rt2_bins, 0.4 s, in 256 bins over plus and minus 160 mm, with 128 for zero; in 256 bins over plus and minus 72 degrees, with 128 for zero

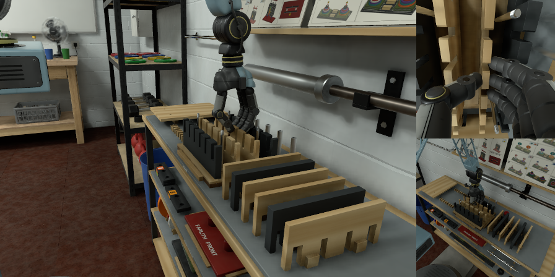R 664 -55 124, 7 -1 -100, 99 -11 8, 6, tips 0 -16 175, 30 13 178, 0 13 177, -30 13 178. Camera 180 -798 389, 44 83 -33, 89 -47 1

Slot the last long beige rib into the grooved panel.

0 128 128 128 128 128 128 238 128 104 140 128 144 135 128 141 133 128 144 135
